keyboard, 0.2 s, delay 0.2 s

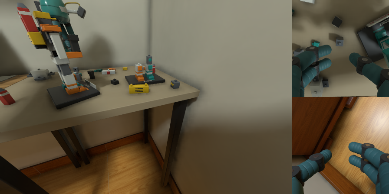R 253 643 -300, 4 78 -62, -77 42 49, 25, tips 0 -22 145, 12 21 147, -12 21 147. L -273 32 385, 0 100 0, 28 0 -96, 27, tips 0 22 145, 12 -22 147, -12 -22 146. Base. Head -3 29. Camera 918, 0 49 87, 100 0 0

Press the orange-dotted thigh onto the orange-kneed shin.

L> f7
